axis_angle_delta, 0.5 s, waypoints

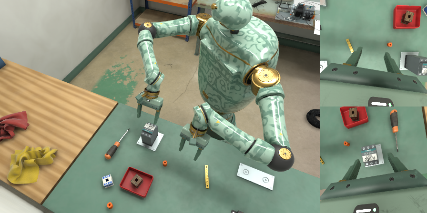R 531 61 162, 35 29 -89, 64 -77 0, 80. L 438 302 159, 33 19 -92, 48 -88 -1, 65. Base. Camera 699 627 1006, -24 -57 -79, -91 42 -2

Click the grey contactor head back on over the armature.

right position: -0.4 -5.8 3.4; rotation: -0.45 0.89 0.00 1.0
left position: 0.0 0.0 0.0
base: 0.0 0.0 0.0
